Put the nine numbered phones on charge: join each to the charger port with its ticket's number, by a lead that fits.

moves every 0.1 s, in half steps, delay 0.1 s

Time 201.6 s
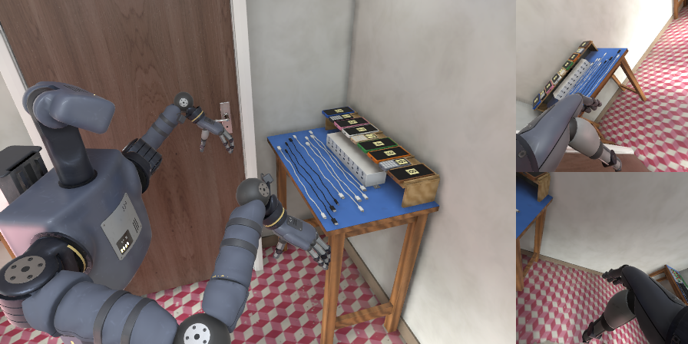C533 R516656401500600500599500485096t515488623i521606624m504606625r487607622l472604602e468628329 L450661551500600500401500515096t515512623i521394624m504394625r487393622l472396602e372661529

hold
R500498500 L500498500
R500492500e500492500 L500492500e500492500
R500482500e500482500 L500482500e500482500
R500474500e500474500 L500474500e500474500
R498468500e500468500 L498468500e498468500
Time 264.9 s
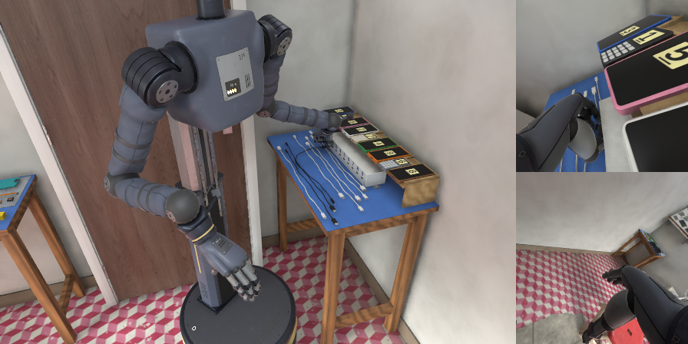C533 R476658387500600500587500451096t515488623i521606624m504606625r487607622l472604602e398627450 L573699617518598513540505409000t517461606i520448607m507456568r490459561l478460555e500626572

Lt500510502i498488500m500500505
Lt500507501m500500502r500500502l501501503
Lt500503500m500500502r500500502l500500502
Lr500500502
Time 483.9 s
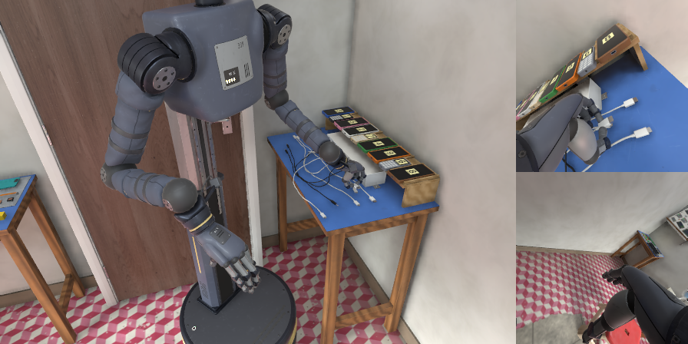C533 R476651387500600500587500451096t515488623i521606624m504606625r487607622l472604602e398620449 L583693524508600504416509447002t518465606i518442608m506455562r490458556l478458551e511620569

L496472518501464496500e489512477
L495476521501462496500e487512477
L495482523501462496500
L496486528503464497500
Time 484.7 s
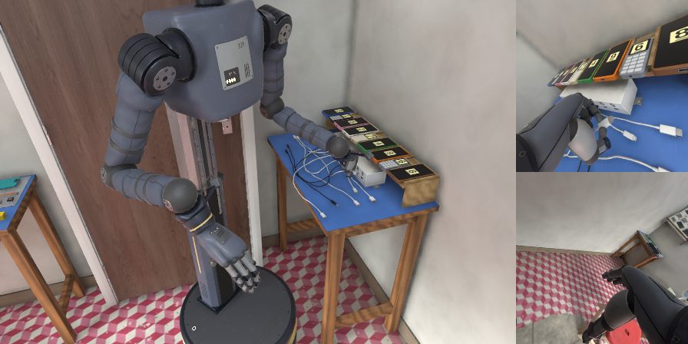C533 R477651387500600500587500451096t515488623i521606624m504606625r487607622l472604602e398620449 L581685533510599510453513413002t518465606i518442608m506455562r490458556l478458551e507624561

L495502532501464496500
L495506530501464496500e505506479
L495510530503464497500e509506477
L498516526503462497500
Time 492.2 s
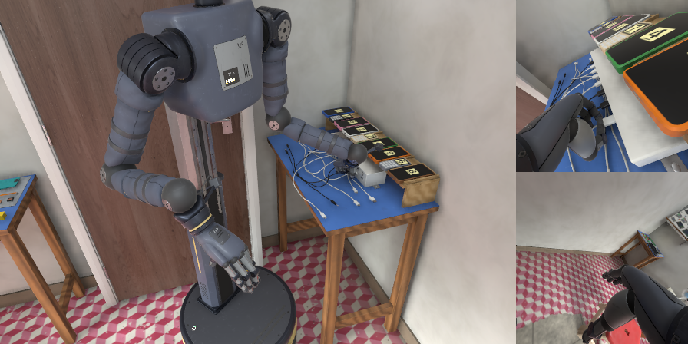C533 R476651387500600500587500451096t515488623i521606624m504606625r487607622l472604602e398620449 L585699548518598512532505405000t516457605i520450607m507455562r490459556l478458551e513628543

L520498502500494500500
L520498502500492498500
L522496503500492498500t508473476
L526496504498494500500
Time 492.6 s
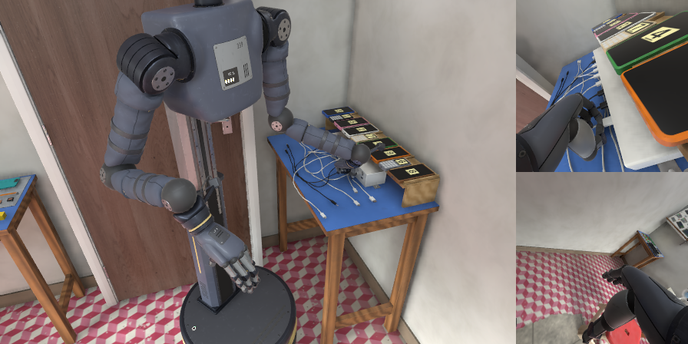C533 R476651387500600500587500451096t515488623i521606624m504606625r487607622l472604602e398620449 L585699548517598513537506407000t515457605i520450607m507455562r490457556l478458551e515628541

L530498505498494500500
L530496505500494498500
hold
L529496506
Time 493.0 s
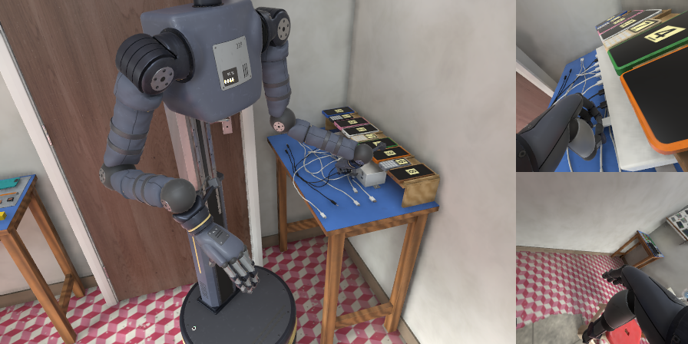C533 R476651387500600500587500451096t515488623i521606624m504606625r487607622l472604602e398620449 L585699548516598513541506409000t514456605i519449607m507455562r490457556l478458551e516628540

hold
hold
L512494503t508477479i506525477m500500501r500500501l500500501
L498496500t506489490i503513489m500500502r500502503l500500503
L495498497498504500500t504505500i500496499m500501507r500502505l500501505
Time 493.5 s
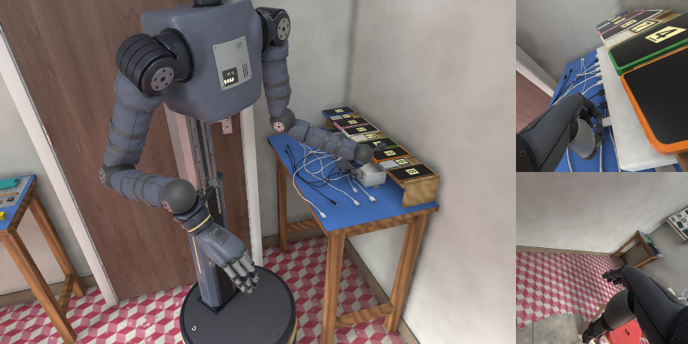C533 R476651387500600500587500451096t515488623i521606624m504606625r487607622l472604602e398620449 L585699548517598514541505409000t514456605i519450607m507455562r490457556l478458551e516628540

L495498497500506502500t503512503i498488501m500503509r500502508l501502504
L491494496500510502500t504513503i498487501m499501508l500501503
L484486497500512500500t502508501i498489501m499499505r500500504
L478474499500510500500t500502499i498491500m500499502r500500502l500500502
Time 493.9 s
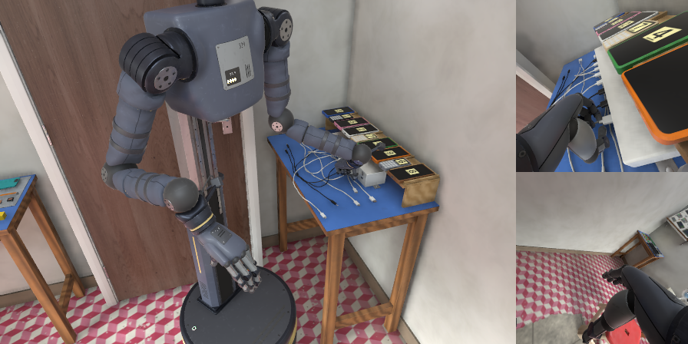C533 R477651387500600500587500451096t515488623i521606624m504606625r487607622l472604602e398620449 L585699547518598512537505407001t517466607i518442608m507458572r490460564l478460556e513628541

L478462497500510500500i499496499m500500501
L480466489502520502500i500502500m500500501
L480478477503530505500i501504500l501500501
L476490468503536505500e472494526
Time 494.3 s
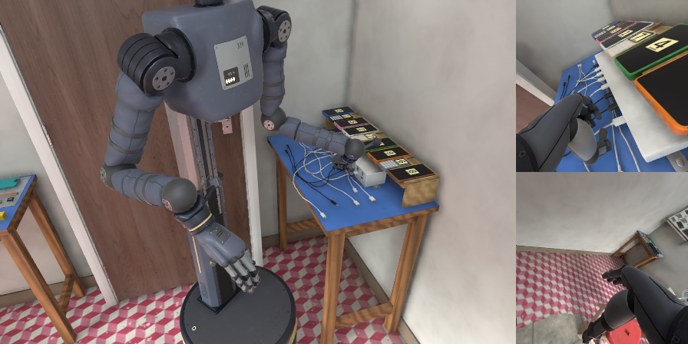C533 R476651387500600500587500451096t515488623i521606624m504606625r487607622l472604602e398620449 L581692546519598511527505404008t517468606i517434608m506457574r490460566l478460558e507628545

L473496463503536505500i500502500e475492529
L469500462503536505500l500501501e482490535
L470500461503536505500e493490541
L470500461503538505500e500488545
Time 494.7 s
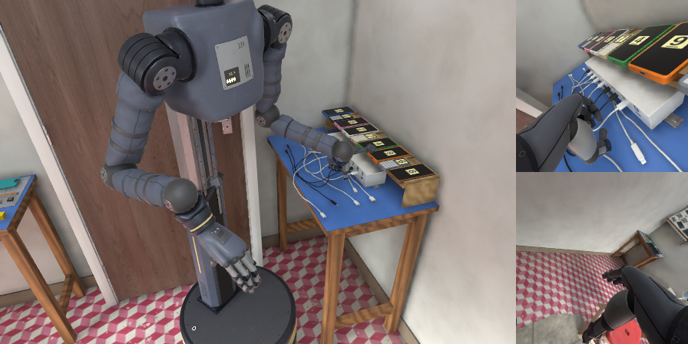C533 R476651387500600500587500451096t515488623i521606624m504606625r487607622l472604602e398620449 L574691537517598508497509400006t517468606i518438608m506457574r490460566l478460559e501626553

L471500463503538505500e498488536
L471502463503536505500e492490525
L472502461501536504500
L472500461501536504500
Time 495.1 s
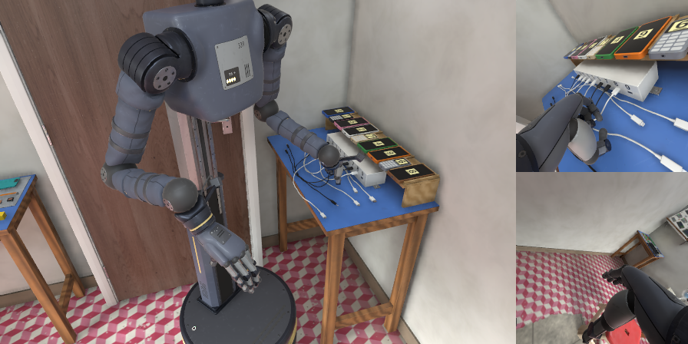C533 R477651387500600500587500451096t515488623i521606624m504606625r487607622l472604602e398619449 L568691529516599506470511405006t517468606i518438608m506457574r490460566l478461559e500624559

L471500463503536505500
L471500463503536505500
L472500461503538505500
L472500461503538505500
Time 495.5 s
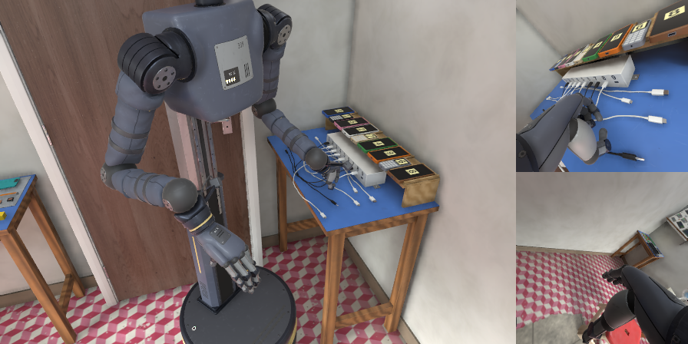C533 R476651387500600500587500451096t515488623i521606624m504606625r487607622l472604602e398619449 L562691521514599504446511417006t517468606i518438608m506457574r490460566l478461559e499622563

L472500461501536504500e506494518
L471502463501536504500e511494517
L471502463503536505500
L472500461503536505500
